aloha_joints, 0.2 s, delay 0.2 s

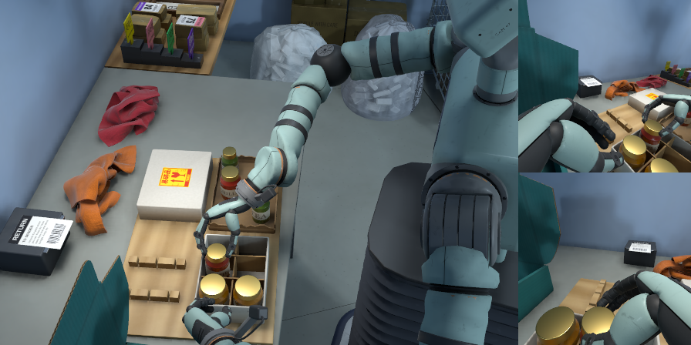R joints 78 14 -83 87 36 -47 133, 449 219 113, -13 70 -70, 98 19 0, 33, tips 12 16 104, 17 61 105, 3 62 105. L joints -9 52 27 112 123 -80 38, 378 371 179, -1 -77 -64, -100 1 1, 14, tips 13 -26 105, 18 -53 105, 4 -53 106. Torso joints 262. Base. Camera 128 831 1037, 25 -65 -72, -94 -35 -1
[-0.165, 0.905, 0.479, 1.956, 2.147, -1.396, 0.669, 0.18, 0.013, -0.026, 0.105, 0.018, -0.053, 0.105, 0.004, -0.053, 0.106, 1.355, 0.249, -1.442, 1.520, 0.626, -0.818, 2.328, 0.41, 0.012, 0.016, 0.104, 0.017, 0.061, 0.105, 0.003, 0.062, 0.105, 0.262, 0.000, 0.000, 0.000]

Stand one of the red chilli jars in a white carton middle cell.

[-0.164, 0.902, 0.478, 1.955, 2.146, -1.396, 0.667, 0.18, 0.013, -0.026, 0.105, 0.018, -0.053, 0.105, 0.004, -0.053, 0.106, 1.307, 0.226, -1.454, 1.472, 0.566, -0.781, 2.319, 0.39, 0.012, 0.015, 0.104, 0.017, 0.062, 0.105, 0.003, 0.064, 0.105, 0.262, 0.000, 0.000, 0.000]
